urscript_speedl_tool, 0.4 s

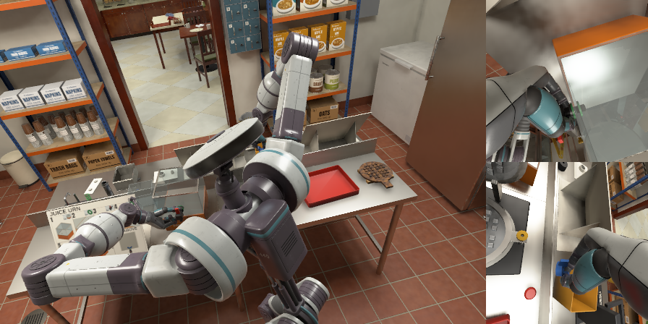R 3 965 1369, 41 91 6, -86 36 35, 0, tips 21 47 152, 25 69 154, 9 55 80. L -438 1041 988, 92 1 38, -1 -100 4, 9, tips 22 -37 153, 24 -77 154, 9 -56 79. Base. Camera 1191, -7 61 79, 99 11 0

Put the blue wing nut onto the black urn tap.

speedl(in_tool([0.084, 0.084, -0.205, 0.14, 0.28, -0.06]), a=5) # right
rq_move(255) # right
set_thumb([0.000, 0.000, 0.000]) # right
set_index([0.000, 0.000, 0.000]) # right
set_middle([0.000, 0.000, 0.000]) # right
speedl(in_tool([0.000, 0.000, 0.000, 0.00, 0.00, 0.00]), a=5) # left
rq_move(255) # left
set_thumb([0.000, 0.000, 0.000]) # left
set_index([0.000, 0.000, 0.000]) # left
set_middle([0.000, 0.000, 0.000]) # left
set_base([0.000, 0.000, 0.000])
